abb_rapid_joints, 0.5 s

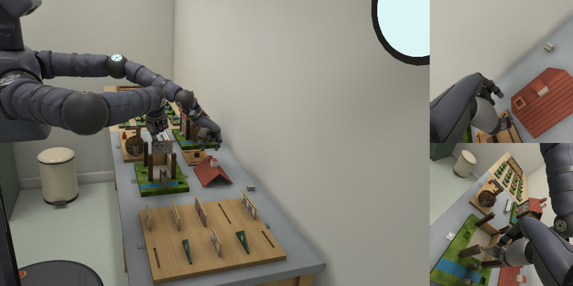R joints 106 65 -110 119 109 -43 -39, 461 -173 1023, 17 3 -98, 16 99 6, 0, tips 15 39 125, 16 55 126, 7 44 69, -10 41 61, -22 40 55. L joints 92 -11 -118 43 82 -47 55, 697 -107 944, 0 0 -100, -98 20 0, 25, tips 15 -19 125, 15 -75 126, 6 -43 74, -10 -40 66, -21 -39 59. Torso joints 716. Base. Camera 184 -1264 1499, 39 84 -39, 92 -39 6
T_ROB_R: MoveAbsJ [106.3,64.8,-110.3,118.9,109.4,-43.0,-39.1], vmax, fine, tool0;
T_ROB_R: g_MoveTo 0.0;
T_ROB_R: Set_thumb [15.3,39.4,125.1];
T_ROB_R: Set_index [16.2,55.5,126.0];
T_ROB_R: Set_middle [6.7,43.7,68.8];
T_ROB_R: Set_ring [-10.3,41.0,60.5];
T_ROB_R: Set_little [-21.5,40.4,55.2];
T_ROB_L: MoveAbsJ [92.4,-10.8,-117.5,43.2,81.7,-46.9,54.8], vmax, fine, tool0;
T_ROB_L: g_MoveTo 24.9;
T_ROB_L: Set_thumb [15.4,-19.0,124.7];
T_ROB_L: Set_index [15.3,-74.7,125.9];
T_ROB_L: Set_middle [6.3,-43.2,73.9];
T_ROB_L: Set_ring [-9.7,-40.1,65.5];
T_ROB_L: Set_little [-21.4,-39.1,59.2];
Set_torso [716.5];
Set_base [0.0,0.0,0.0];

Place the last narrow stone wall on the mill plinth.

T_ROB_R: MoveAbsJ [105.1,64.7,-110.6,118.8,108.6,-42.0,-39.4], vmax, fine, tool0;
T_ROB_R: Set_thumb [16.1,45.0,123.6];
T_ROB_R: Set_index [17.1,49.9,124.4];
T_ROB_R: Set_middle [6.6,43.7,68.7];
T_ROB_R: Set_ring [-10.4,41.2,60.2];
T_ROB_R: Set_little [-21.1,40.3,55.3];
T_ROB_L: g_MoveTo 24.8;
T_ROB_L: Set_thumb [15.5,-19.1,124.7];
T_ROB_L: Set_index [15.0,-75.1,125.9];
T_ROB_L: Set_middle [6.3,-43.3,74.1];
T_ROB_L: Set_ring [-9.7,-40.3,64.9];
T_ROB_L: Set_little [-21.6,-38.8,59.0];
Set_base [-0.2,0.0,0.0];
